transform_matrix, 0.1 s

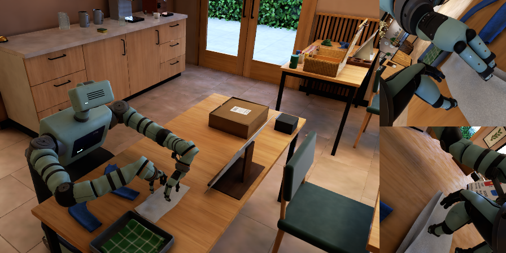R 604 11 54, 0 1 -100, -1 100 1, 54, tips 13 6 104, 18 73 105, 4 72 105. L 686 14 54, 0 -1 -100, -1 100 -1, 55, tips 12 -6 104, 18 -73 105, 4 -73 105. Base. Camera 1289 -777 968, -48 72 -50, 83 56 2
right matrix: -1.000 -0.006 -0.001 0.604 -0.006 1.000 0.012 0.011 0.001 0.012 -1.000 0.054; gripper: 0.054; thumb: 0.013 0.006 0.104; index: 0.018 0.073 0.105; middle: 0.004 0.072 0.105
left matrix: -1.000 -0.015 0.000 0.686 -0.015 1.000 -0.011 0.014 0.001 -0.011 -1.000 0.054; gripper: 0.055; thumb: 0.012 -0.006 0.104; index: 0.018 -0.073 0.105; middle: 0.004 -0.073 0.105
base: 0.000 0.000 0.000

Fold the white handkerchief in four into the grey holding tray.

right matrix: -1.000 -0.005 -0.001 0.605 -0.005 1.000 0.012 0.011 0.001 0.012 -1.000 0.050; middle: 0.004 0.073 0.105
left matrix: -1.000 -0.016 0.000 0.684 -0.016 1.000 -0.011 0.014 0.001 -0.011 -1.000 0.049; thumb: 0.012 -0.005 0.104
